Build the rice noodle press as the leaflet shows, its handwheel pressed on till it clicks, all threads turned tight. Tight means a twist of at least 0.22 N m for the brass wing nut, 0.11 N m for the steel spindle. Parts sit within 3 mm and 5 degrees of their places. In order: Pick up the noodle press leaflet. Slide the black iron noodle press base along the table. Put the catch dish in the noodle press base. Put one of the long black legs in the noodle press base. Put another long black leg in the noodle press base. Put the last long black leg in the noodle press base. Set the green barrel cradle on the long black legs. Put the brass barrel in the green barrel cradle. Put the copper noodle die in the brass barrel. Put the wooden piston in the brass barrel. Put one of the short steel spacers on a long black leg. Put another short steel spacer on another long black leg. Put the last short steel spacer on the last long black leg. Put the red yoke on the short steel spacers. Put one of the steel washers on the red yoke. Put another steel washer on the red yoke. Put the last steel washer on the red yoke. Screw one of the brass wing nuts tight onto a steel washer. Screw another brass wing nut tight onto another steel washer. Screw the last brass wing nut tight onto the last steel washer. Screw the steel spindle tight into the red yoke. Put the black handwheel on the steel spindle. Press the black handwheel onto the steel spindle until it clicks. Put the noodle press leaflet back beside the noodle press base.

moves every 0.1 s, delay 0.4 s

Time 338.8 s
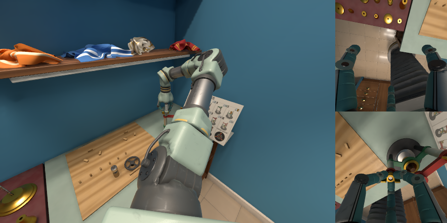C532 R496602409500600500587500451015t500484645i512507645m486508646e537520356 L393577245500600500511500599142t500582647i571459647m429459647e403525176 E416532

R501500499500573499500e495497501
R501500499500574500500
R501500498500574500500t499508497i489496495m514489492
R501500498500574500500
R501500498500573500500e492496501
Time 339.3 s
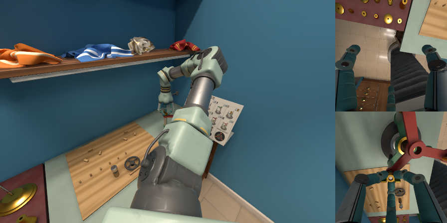C532 R496602408500600500501500400015t500484645i513507645m486509646e537518356 L393577245500600500511500599142t500582647i571459647m429459647e403525176 E416532

R500500499500573500500
R500501499500573500500
R500500499500574500500e490495502
R500500499500574500500
R500500499500572500500
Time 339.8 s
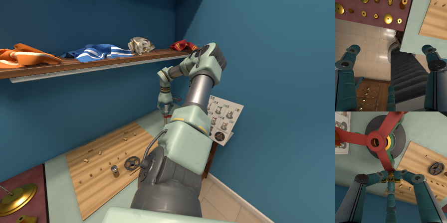C532 R496602408500600500413500450015t500484646i513507645m486508646e535516355 L393577245500600500511500599142t500582647i571459647m429459647e403525176 E416532

R500501499500563500500t499508496i489497495m515489491
R500500499500551500500e492498502
R501500499500532501500
R501500499500516501500
hold
